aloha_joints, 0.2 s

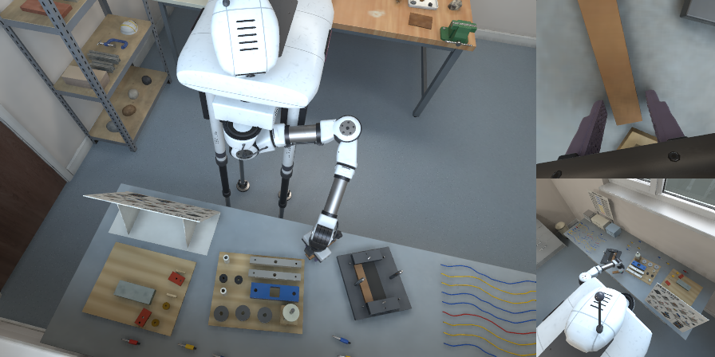R joints -107 106 115 119 87 61 -147, 485 337 18, 0 0 -100, 65 76 0, 46. Torso joints 669. Base. Camera 890 210 1284, -48 -8 -87, -22 97 3
[-1.868, 1.851, 2.002, 2.078, 1.517, 1.066, -2.562, 0.42, 0.669, 0.000, 0.000, 0.000]

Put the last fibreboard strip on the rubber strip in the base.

[-1.868, 1.851, 2.002, 2.079, 1.518, 1.065, -2.563, 0.05, 0.669, 0.000, 0.000, 0.000]
